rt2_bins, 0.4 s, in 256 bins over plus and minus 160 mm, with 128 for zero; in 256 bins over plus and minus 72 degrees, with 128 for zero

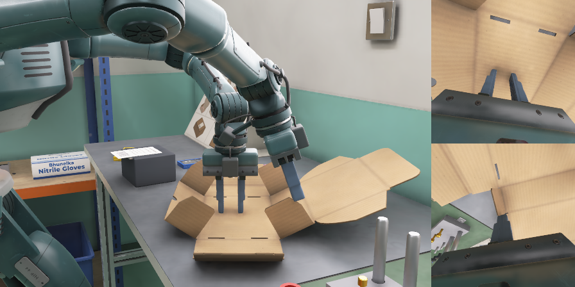R 562 -60 93, 33 1 -94, 2 100 2, 0. L 449 83 15, 0 0 -100, 100 -4 0, 29. Base. Camera 429 -825 358, -1 97 -22, 100 1 -1

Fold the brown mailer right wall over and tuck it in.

0 100 129 130 128 121 128 255 128 128 128 128 128 128 187 128 128 128
